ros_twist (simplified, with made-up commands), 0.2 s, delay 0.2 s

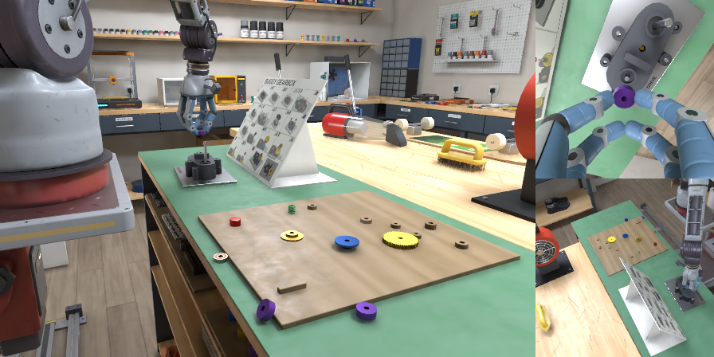R 551 519 131, -4 13 -99, -91 -41 -1, 19, tips 18 -18 147, 18 18 147, -18 6 144, -18 -7 144. Base. Camera 288 -566 289, 39 88 -27, 91 -41 0

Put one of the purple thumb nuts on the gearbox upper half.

twist: {linear: {x: -0.001, y: 0.026, z: -0.050}, angular: {x: 0.00, y: 0.01, z: 0.15}}
gripper: {position: 0.005}
thumb: {thumb_x: 0.000, thumb_y: 0.000, thumb_z: 0.000}
index: {index_x: 0.000, index_y: 0.000, index_z: 0.000}
middle: {middle_x: 0.000, middle_y: 0.000, middle_z: 0.000}
ring: {ring_x: 0.000, ring_y: 0.000, ring_z: 0.000}
cmd_vel: {linear: {x: 0.000, y: 0.000}, angular: {z: 0.00}}
